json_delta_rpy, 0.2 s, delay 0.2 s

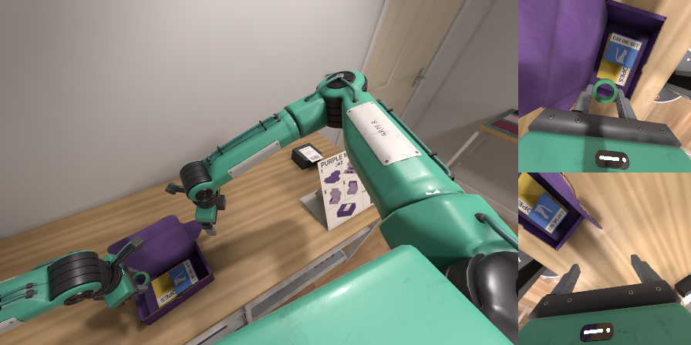R 504 -37 211, 17 -7 -98, 90 -38 19, 98. L 423 211 143, 21 -13 -97, -92 -35 -15, 43. Base. Head -23 45. Camera 131 -30 749, 65 -28 -71, -39 -92 0

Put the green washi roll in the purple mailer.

{"right": {"position": {"x": 0.2, "y": -0.5, "z": -0.1}}, "left": {"position": {"x": 0.7, "y": -5.8, "z": -29.9}, "rotation": {"roll": -1.0, "pitch": 2.4, "yaw": -2.0}, "grip": 0.35}}
